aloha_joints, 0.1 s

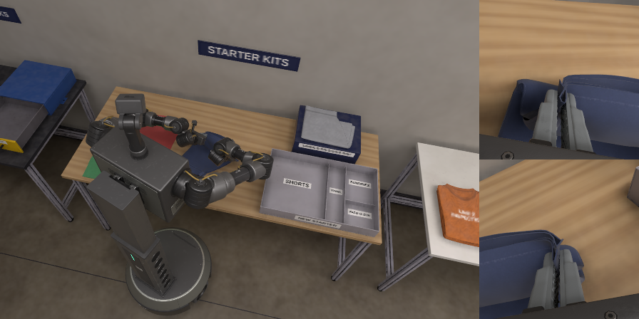R joints 69 21 -98 108 -68 -75 -15, 569 -121 126, 79 1 -62, 1 -100 0, 4. L joints 54 20 -78 106 -58 -83 -43, 570 82 125, 79 0 -62, 0 -100 1, 7. Torso joints 821. Base. Camera -450 -708 1681, 51 27 -81, 53 -85 5
[0.936, 0.347, -1.370, 1.843, -1.005, -1.452, -0.750, 0.06, 1.196, 0.374, -1.712, 1.890, -1.192, -1.317, -0.255, 0.04, 0.821, 0.000, 0.000, 0.000]

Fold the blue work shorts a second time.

[0.935, 0.345, -1.341, 1.839, -1.018, -1.449, -0.762, 0.04, 1.211, 0.376, -1.706, 1.887, -1.188, -1.300, -0.266, 0.00, 0.822, 0.000, 0.000, 0.000]
